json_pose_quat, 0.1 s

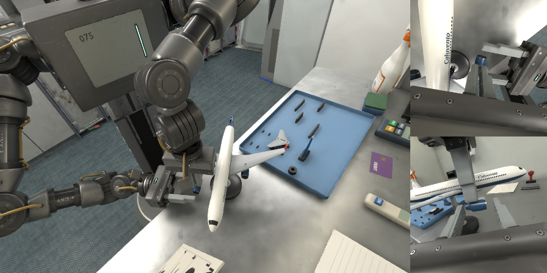R 523 -22 82, 73 68 10, 68 -73 0, 53. L 524 -12 110, -2 3 -100, -73 -68 0, 5. Base. Camera 807 -120 574, -61 33 -72, 57 81 -11
{"right": {"position": [0.523, -0.022, 0.082], "rotation": [0.273, -0.624, -0.245, -0.690], "gripper": 0.053}, "left": {"position": [0.524, -0.012, 0.110], "rotation": [0.007, -0.917, 0.397, 0.015], "gripper": 0.005}, "base": [0.000, 0.000, 0.000]}

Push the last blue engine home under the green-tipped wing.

{"right": {"position": [0.522, -0.018, 0.082], "rotation": [0.276, -0.623, -0.248, -0.689], "gripper": 0.013}, "left": {"gripper": 0.000}}
